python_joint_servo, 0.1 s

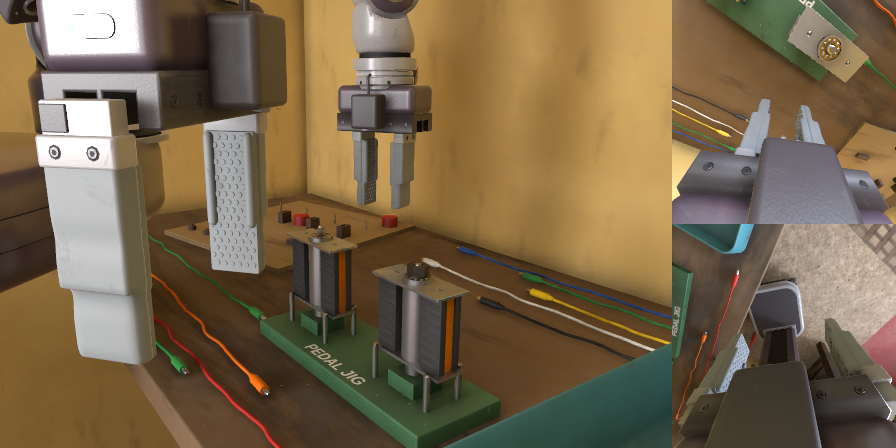R joints -16 -10 40 110 0 40 15, 331 -113 211, 0 0 -100, 0 -100 0, 94. L joints 26 5 33 114 2 29 -135, 330 317 163, 1 -2 -100, -96 29 -1, 33. Torso joints 760. Base. Camera 470 -338 304, -28 93 -25, 96 29 -1
right.servo_j([-0.271, -0.183, 0.706, 1.921, 0.001, 0.699, 0.270])
right.gripper.move(0.094)
left.servo_j([0.456, 0.081, 0.572, 1.983, 0.034, 0.508, -2.350])
left.gripper.move(0.033)
torso.move(0.760)
base.move(0.000, 0.000, 0.000)

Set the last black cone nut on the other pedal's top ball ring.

right.servo_j([-0.273, -0.183, 0.706, 1.921, -0.001, 0.699, 0.273])
left.servo_j([0.631, 0.099, 0.583, 1.977, 0.008, 0.485, -2.381])
